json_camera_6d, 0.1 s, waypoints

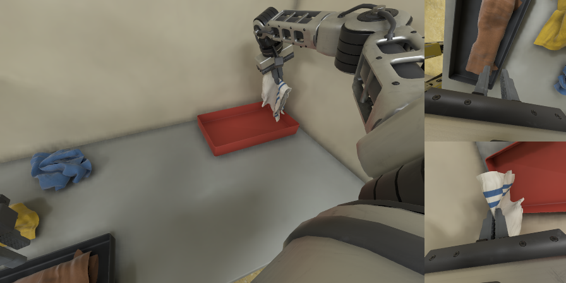R 245 -228 668, 43 51 74, -87 47 18, 3. L -347 196 323, 0 73 68, -46 -61 65, 21. Base. Head -35 43. Camera 495, 0 -73 -68
{"right": {"position": [0.245, -0.228, 0.668], "rotation": [0.253, 0.721, -0.644, -0.866, 0.466, 0.182], "gripper": 0.003}, "left": {"position": [-0.347, 0.196, 0.323], "rotation": [-0.890, 0.310, -0.334, -0.456, -0.607, 0.651], "gripper": 0.021}, "base": [0.000, 0.000, 0.000], "head": [-0.619, 0.751]}

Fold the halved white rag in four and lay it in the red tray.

{"right": {"position": [0.244, -0.228, 0.668], "rotation": [0.252, 0.723, -0.643, -0.866, 0.465, 0.183], "gripper": 0.004}, "left": {"position": [-0.348, 0.197, 0.323], "rotation": [-0.890, 0.310, -0.334, -0.456, -0.607, 0.651], "gripper": 0.021}, "base": [0.000, 0.000, 0.001], "head": [-0.617, 0.752]}
